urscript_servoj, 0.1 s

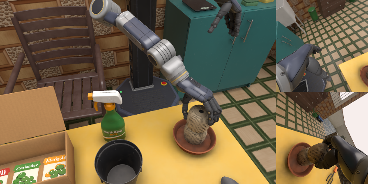R joints 9 53 -55 38 62 -28 -50, 719 -51 122, 40 -4 -91, 58 78 22, 67, tips 15 6 125, 21 88 125, 4 88 125, -12 83 122, -28 84 109. L joints -70 73 82 99 -90 -79 71, 486 140 278, 27 -24 -93, 1 -97 25, 96, tips 15 12 123, 21 -106 124, 4 -106 125, -13 -107 122, -28 -104 102. Torso joints 606. Camera 1055 -343 614, -70 19 -68, 27 96 -1
servoj([0.1606, 0.9222, -0.9569, 0.6668, 1.0736, -0.4802, -0.8699]) # right
rq_move(77) # right
set_thumb([0.015, 0.006, 0.125]) # right
set_index([0.021, 0.088, 0.125]) # right
set_middle([0.004, 0.088, 0.125]) # right
set_ring([-0.012, 0.083, 0.122]) # right
set_little([-0.028, 0.084, 0.109]) # right
servoj([-1.2264, 1.2802, 1.4266, 1.7283, -1.5649, -1.3759, 1.2436]) # left
rq_move(0) # left
set_thumb([0.015, 0.012, 0.123]) # left
set_index([0.021, -0.106, 0.124]) # left
set_middle([0.004, -0.106, 0.125]) # left
set_ring([-0.013, -0.107, 0.122]) # left
set_little([-0.028, -0.104, 0.102]) # left
set_torso([0.606])

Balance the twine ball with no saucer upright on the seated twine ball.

rq_move(67) # right
set_thumb([0.015, 0.003, 0.125]) # right
set_index([0.021, 0.090, 0.125]) # right
set_middle([0.004, 0.090, 0.125]) # right
set_ring([-0.012, 0.085, 0.122]) # right
set_little([-0.028, 0.087, 0.109]) # right
